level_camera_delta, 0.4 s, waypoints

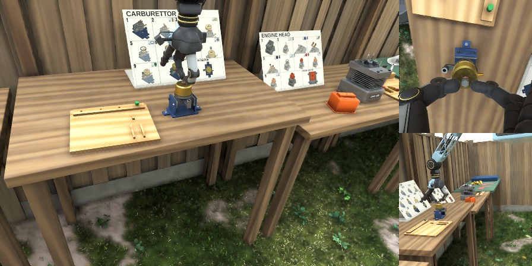R -17 379 840, 0 100 0, -44 0 90, 17, tips 0 -22 158, 30 124 157, 0 19 160, -30 124 157. Camera 503, 5 58 82, 100 -9 0

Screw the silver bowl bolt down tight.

R500500500500500500485t500507500i500500500m500492500r500500500
